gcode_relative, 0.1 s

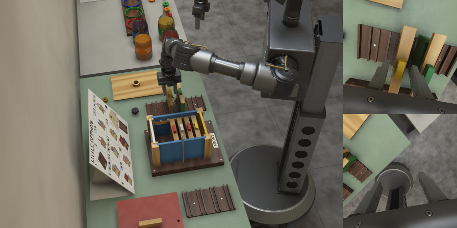R 449 -283 1089, 0 0 -100, -18 -98 0, 70. L 556 19 881, 0 0 -100, -94 -33 0, 40. Base. Camera 247 1534 2382, 14 -67 -73, -99 -17 -3

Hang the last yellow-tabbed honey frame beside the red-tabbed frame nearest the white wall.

T2 G91 G1 X-0.1 Y0.5 Z0.1 A0.0 B0.0 C0.0 S0.0
